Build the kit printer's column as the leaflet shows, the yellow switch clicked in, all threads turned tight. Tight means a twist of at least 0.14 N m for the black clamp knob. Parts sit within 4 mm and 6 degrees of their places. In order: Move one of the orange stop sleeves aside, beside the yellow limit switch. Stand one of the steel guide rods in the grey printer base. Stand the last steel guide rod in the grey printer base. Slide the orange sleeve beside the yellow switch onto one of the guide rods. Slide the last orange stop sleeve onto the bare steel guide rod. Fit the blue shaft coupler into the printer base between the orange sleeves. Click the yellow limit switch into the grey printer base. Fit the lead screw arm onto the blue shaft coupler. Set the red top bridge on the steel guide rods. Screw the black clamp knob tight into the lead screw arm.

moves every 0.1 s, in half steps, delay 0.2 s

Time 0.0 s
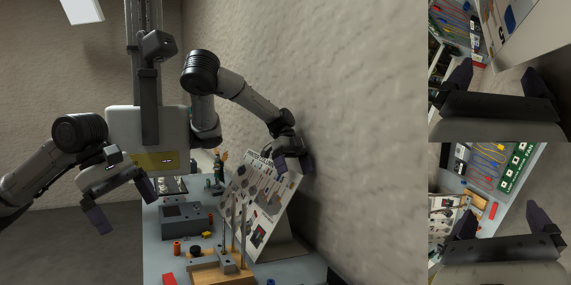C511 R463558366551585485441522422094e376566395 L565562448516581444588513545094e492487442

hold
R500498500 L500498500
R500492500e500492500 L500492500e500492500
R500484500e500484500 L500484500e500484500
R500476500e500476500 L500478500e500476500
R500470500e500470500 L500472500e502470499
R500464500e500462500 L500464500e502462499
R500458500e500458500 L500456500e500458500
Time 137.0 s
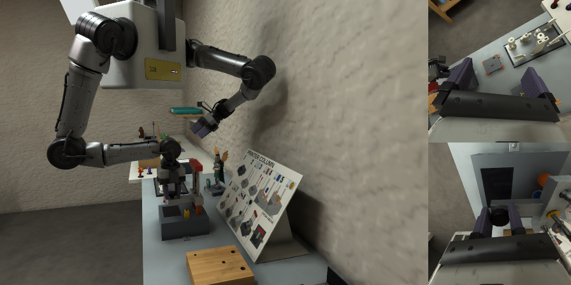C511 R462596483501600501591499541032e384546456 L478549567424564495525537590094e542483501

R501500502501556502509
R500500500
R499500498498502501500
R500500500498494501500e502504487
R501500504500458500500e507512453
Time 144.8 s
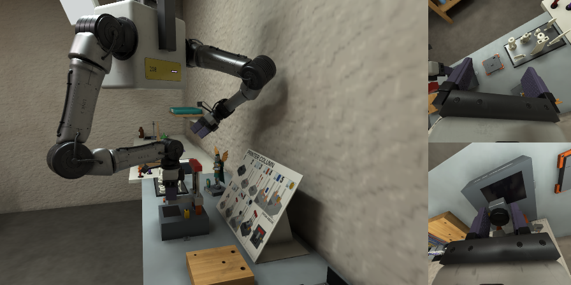C511 R462596483500600500484500599041e402546427 L479549566424564495525537590094e542483502

R500500500500392500500
R498500501501392502500e571482456
R500500500501390502500
R502500499500390500500
R500500500500390500500
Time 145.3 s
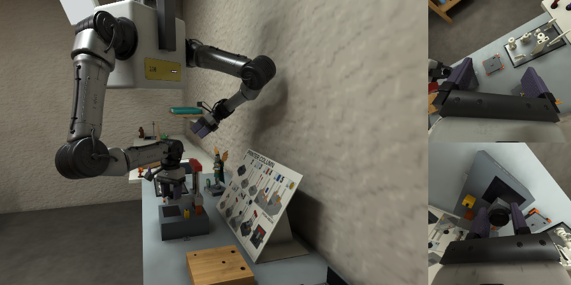C511 R461597483500600500407500536041e420542413 L478549566424564495525537590094e542483502

R501500502500392500500
R501500502501392502500
R500500500501396502500
R499500498502408499500
R500498500500444500500
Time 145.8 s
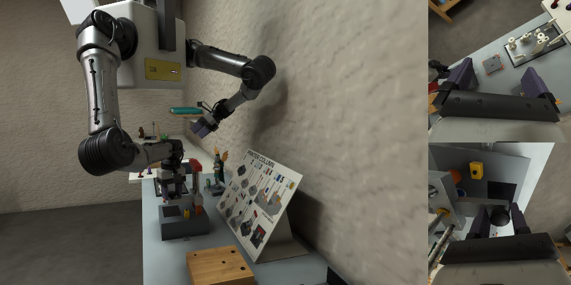C511 R462597483500600499422500438041e439535406 L478549566424564495525537590094e542483501

hold
R501500502501498502500
R500500500501500502486
hold
R500500500
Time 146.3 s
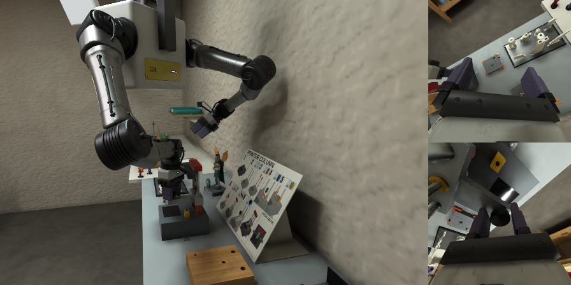C511 R462597483500600500456500410041e448531405 L478549567424564495525537590094e542483501

hold
hold
hold
R500500500500508500500
R500500500500540500500
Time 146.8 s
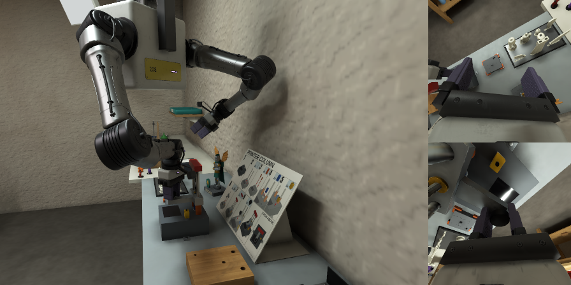C511 R462597483499600500456499410032e448531405 L478549566424564495525537590094e542483501

R500500500499578498500
R498502501499600498500
R500502500500606500500
R500500500500608500500
R500500500498610501500e435524527
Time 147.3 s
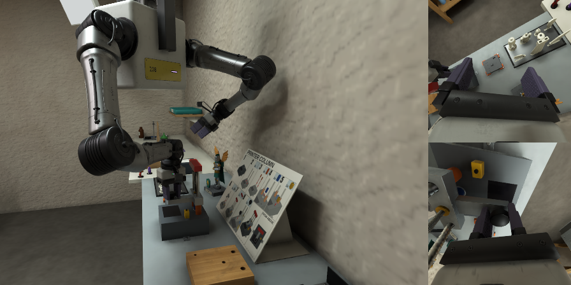C511 R462597483500600500413500451032e437536406 L478549566424564495525537590094e542483501

R500502500498610501500
R502502499498610501500
R500502500500610500500
R501502502500610500500
R503500501500608500500
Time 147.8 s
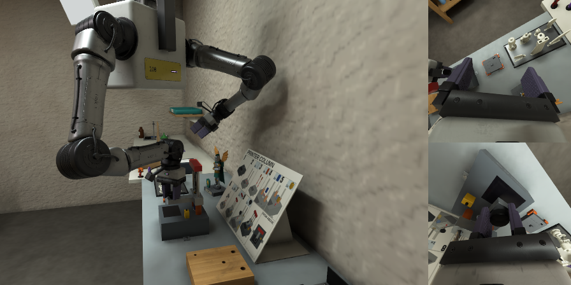C511 R462597483499600500414499551032e419542414 L478549566424564495525537590094e542483501

R503500501497608499500
R502502499497610499500e442512559
R502502499497610499500
R502502499498610501500
R503502501498610501500
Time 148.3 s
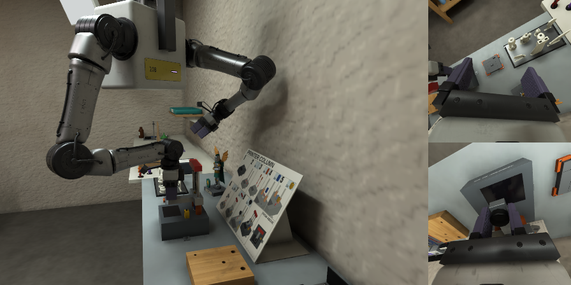C511 R461597483500600501500499600032e401546428 L478549566424564495525537590094e542483501

R500502500498608501500e453498582
R500502500498608501500
R502502499498610501500
R501502502496610501500e471488599
R500502500496604501500
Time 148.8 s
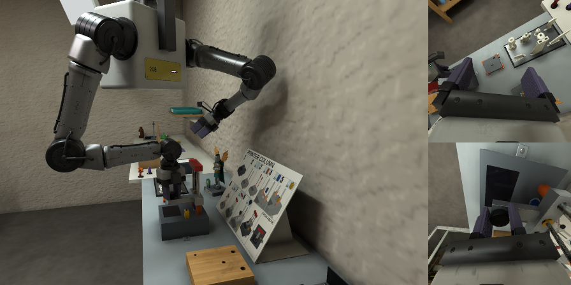C511 R462597483501600501586499551032e386546450 L478549566424564495525537590094e542483501

R500502500499592503510
R500500500501556502509
hold
hold
hold
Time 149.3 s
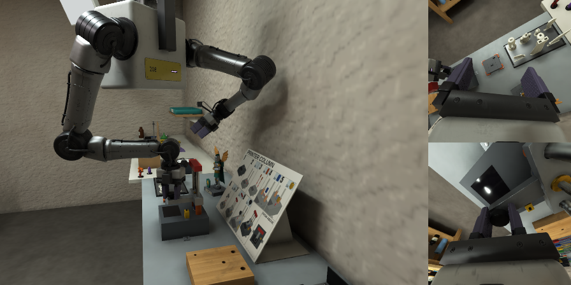C511 R461597483500600500598500478037e381542473 L478549567424564495525537590094e542483501

hold
hold
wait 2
R501500502500462500500e506510458
R501500502499422498500
R501502496499404498500
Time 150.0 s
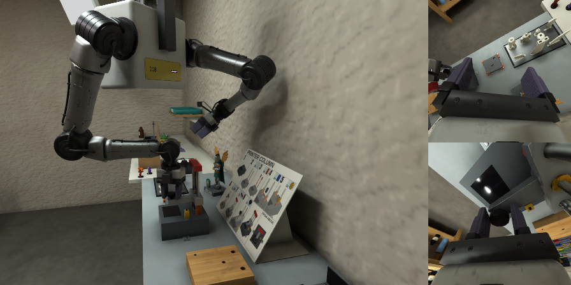C511 R462597483500600500598500479041e381542473 L478549566424564495525537590094e542483502

R499500498500398500500e529516403
R500500500501396502500
R500500500501396502500
R500500500500396500500
R500500500500396500500e551500416
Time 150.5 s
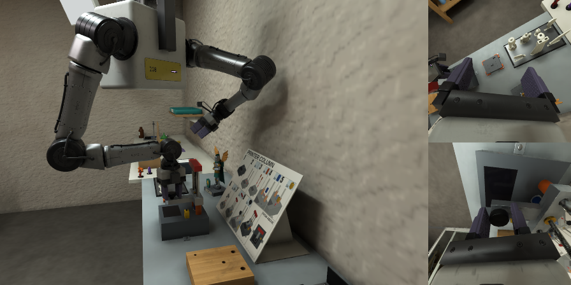C511 R462597483500600500579500561041e387547450 L478549566424564494525537590094e542483502

R500500500501396502500
R500500500501396502500
R500500500503396501500
R500500500502396499500
R502500499500396500500
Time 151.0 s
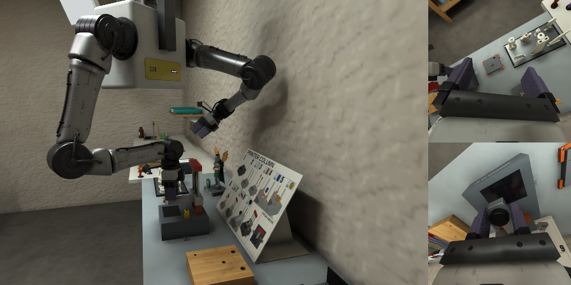C511 R462597483500600500493500600041e401547429 L478549566424564495525537590094e542483502

R500500500500396500500
R500500500500396500500e568482453
R500500500501396502500
R502500499501396502500
R500500500500396500500
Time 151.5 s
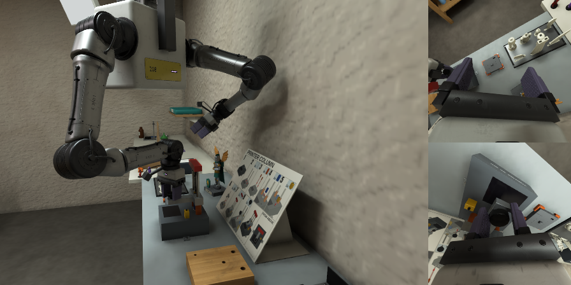C511 R461597483500600500413500549041e417543415 L478549566424564495525537590094e542483502

R500500500502396499500
R501500502501398502500
R501500502500402500500
R500500500500412500500
R499498498501446502500
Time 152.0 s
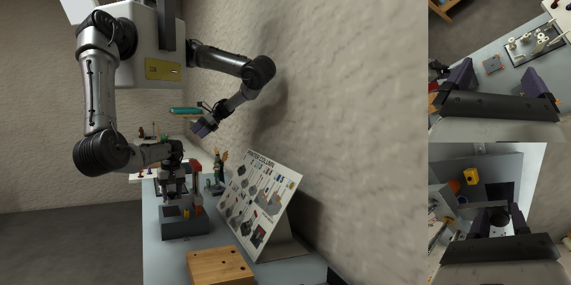C511 R462597483500600500411500454041e435537407 L478549566424564495525537590094e542483502

hold
R499500503500498500500
R500500500500500500483
hold
hold
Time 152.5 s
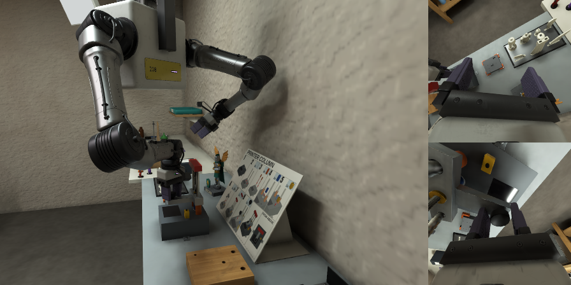C511 R462597483500600500438500421041e444533405 L478549566424564495525537590094e542483501

hold
hold
hold
R500500500500506500500
R500500500500538500500
R501502502500570500500
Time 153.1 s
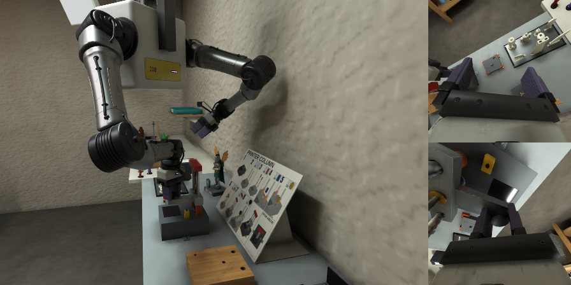C511 R462597483499600500438499421032e444533405 L478549566424564495525537590094e542483501

R501502502499588498500
R500502500499596498500
R500502500500600500500
R500502500500600500500e441522525
R500502500498600501500
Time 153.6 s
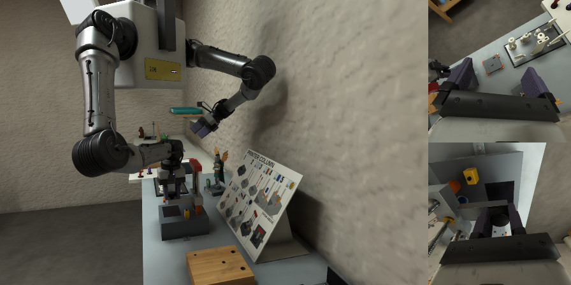C511 R462597483500600500404500473032e431538408 L478549566424564495525537590094e542483501

R502502499498600501500
R501502502500600500500
R503502501500598500500
R503502501498598501500
R502502499498598501500
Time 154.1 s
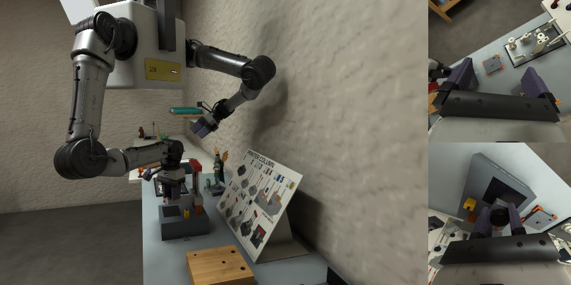C511 R461597483500600501422499562032e414544416 L478549566424564495525537590094e542483501

R502502499497596499500
R502502499497590499500e454506550
R502502499497582499500
R502502499497576499500
R502500499497568499500
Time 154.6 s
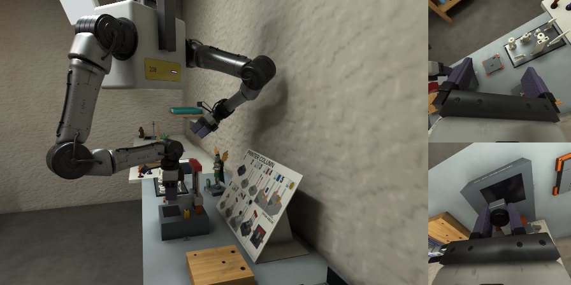C511 R461597483499600501500499600032e399547430 L478549567424564495525537590094e542483501

R502500499496558501500
R501502497498552501500
R501502497498546501500
R501502497498538501500e488500526
R501502497500532500500
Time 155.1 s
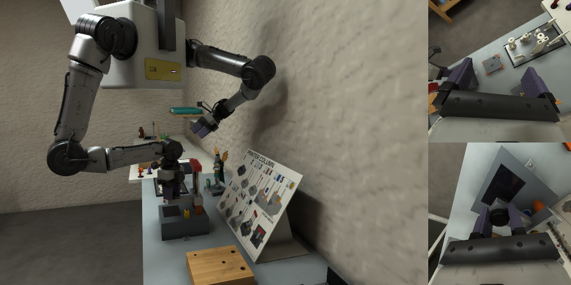C511 R462597483500600501552500586032e391547442 L478549567424564495525537590094e542483501

R499502498499520498500
hold
hold
R501500497500498500500
R501500496500496500512
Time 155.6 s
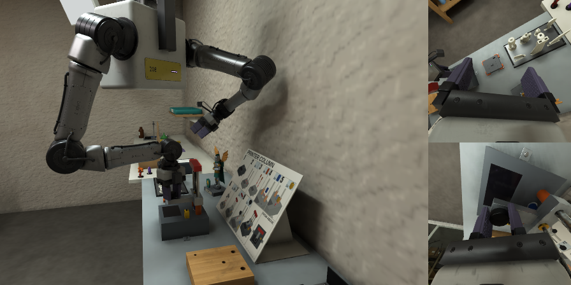C511 R462597483501600500572499569032e388547446 L478549567424564495525537590094e542483501

hold
hold
hold
R501496502
R500474500
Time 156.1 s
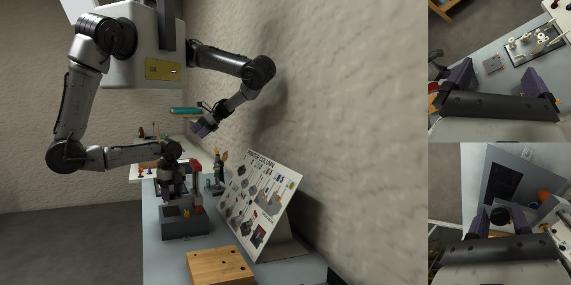C511 R462597482501600500571500570044e388547446 L478549566424564495525537590094e542483501

R497448499500500500516
R483432495
R467426490
R442428485e456480477
R427434479e442470467
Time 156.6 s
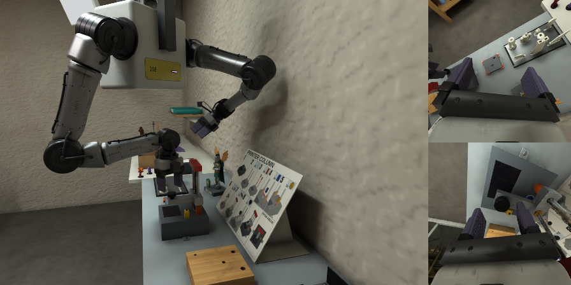C511 R459585482501600500571499570060e387546446 L479549567424564495525537590094e542483502

R427444479e440466468
R437454484
R456466490
R475480494
R490490497
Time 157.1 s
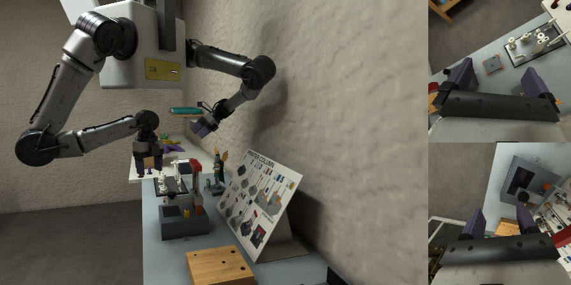C511 R442569477501600500571499570060e373539439 L478549566424564495525537590094e542483502

hold
hold
hold
R510510503500492500488
R519522506500482500500
R531530510500464500500
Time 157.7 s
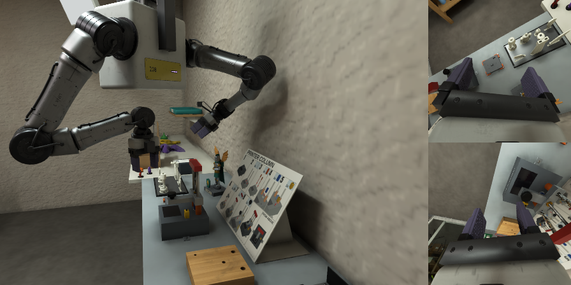C511 R440567476501600500571500570060e370537437 L478549566424564495525537590094e542483502

R539536514500444500500
R545538514500432500500
R547538513501430502500
R546540516501428502500e581518465
R543542514500428500500e579512466
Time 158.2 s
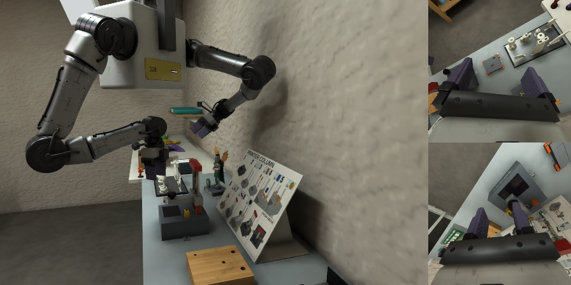C511 R450577479500600500531500595048e383542433 L478549566424564495525537590094e542483501

R538546512502430499500e570508469
R531548510502434499500
R522544507500450500500
R512540504500468500500
R505536502500484500500
